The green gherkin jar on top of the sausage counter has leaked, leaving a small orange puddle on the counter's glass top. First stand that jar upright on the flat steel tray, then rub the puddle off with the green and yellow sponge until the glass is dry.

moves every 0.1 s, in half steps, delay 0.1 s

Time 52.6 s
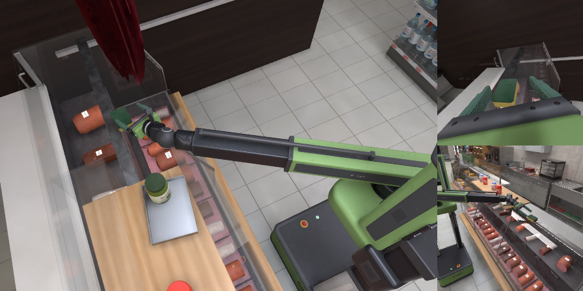C560 R405769444427531561564500576098e481748399

R608488521503474503500
R591490519503478503500
R568492512503484503500
R540494507
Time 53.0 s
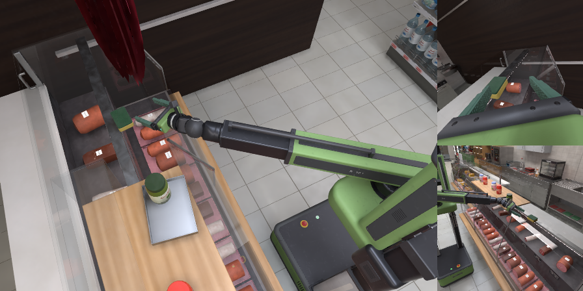C560 R420767447420528552554500584098e498748406

hold
hold
hold
hold
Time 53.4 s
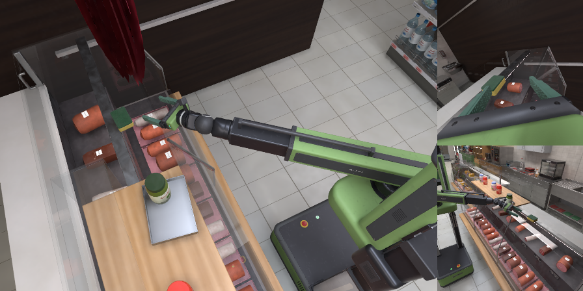C560 R425766448417527549551500586098e505748408

hold
hold
hold
hold
